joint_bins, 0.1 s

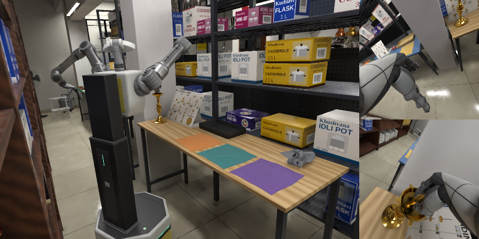R joints 121 34 -114 113 71 -22 64, 570 127 277, 0 0 -100, 54 84 0, 17, tips 16 34 134, 26 67 135, 7 67 135, -11 47 60. L joints 136 75 94 102 -105 -84 -147, 100 652 269, 0 0 -100, -100 0 0, 104, tips 9 10 133, 25 -112 135, 7 -113 135, -11 -113 131. Torso joints 730. Base. Camera -986 -1153 597, 79 54 -28, 55 -83 -6

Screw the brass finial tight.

125 128 132 131 116 113 151 4 129 128 128 128 128 128 128 128 128 128 128 128 128 128 128 128 128 128 128 255 128 128 128 128 128 128 128 128 128 128 128 128 128 128 128 128
